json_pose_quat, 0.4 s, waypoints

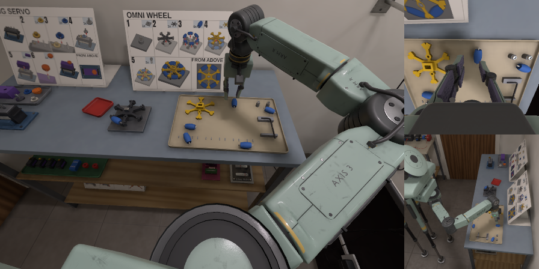R 768 18 75, 13 2 -99, 16 -99 0, 32. Base. Camera 230 16 489, 60 13 -79, 21 -98 0
{"arm": {"position": [0.768, 0.018, 0.075], "rotation": [0.003, -0.995, -0.078, -0.068], "gripper": 0.032}, "base": [0.000, 0.000, 0.000]}

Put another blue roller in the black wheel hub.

{"arm": {"position": [0.776, 0.002, 0.057], "rotation": [0.006, -0.996, -0.056, -0.067]}}
